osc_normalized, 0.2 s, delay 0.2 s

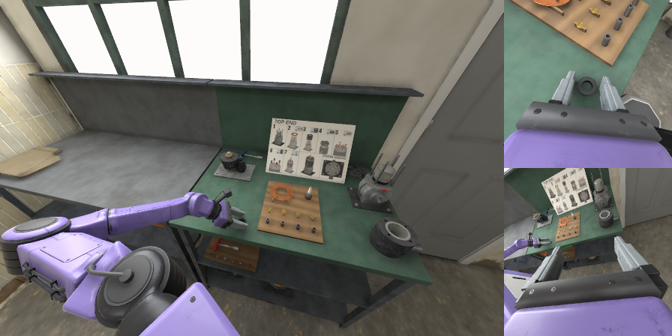R 314 -277 397, 66 56 -50, 53 -82 -21, 94. L 390 372 22, 62 -43 -65, -57 -82 0, 48. Head 43 38. Camera 113 59 608, 58 54 -61, 68 -73 0

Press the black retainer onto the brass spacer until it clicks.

[0.000, 0.000, 0.000, 0.000, 0.000, 0.000, -1.00, 0.001, 0.001, 0.068, 0.000, 0.000, 0.000, 0.49, 0.000, 0.000]
